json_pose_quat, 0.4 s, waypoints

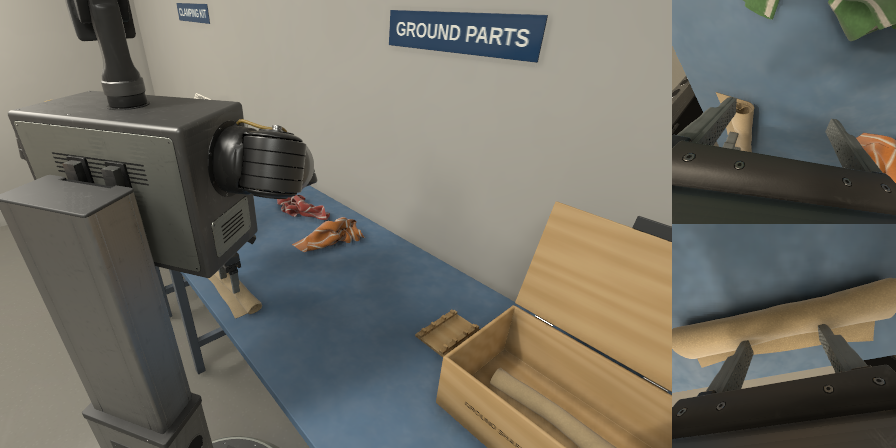R 319 68 40, 0 0 -100, -54 -84 0, 80. L 509 203 85, -22 -36 -91, 85 -53 0, 110. Base. Camera -505 -580 803, 82 30 -49, 34 -94 -1
{"right": {"position": [0.319, 0.068, 0.040], "rotation": [0.001, 0.960, -0.280, 0.000], "gripper": 0.080}, "left": {"position": [0.509, 0.203, 0.085], "rotation": [0.105, 0.856, 0.471, -0.188], "gripper": 0.110}, "base": [0.000, 0.000, 0.000]}

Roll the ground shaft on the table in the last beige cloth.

{"right": {"position": [0.326, 0.064, 0.054], "rotation": [0.000, 0.960, -0.280, 0.000]}, "left": {"position": [0.510, 0.203, 0.085]}}
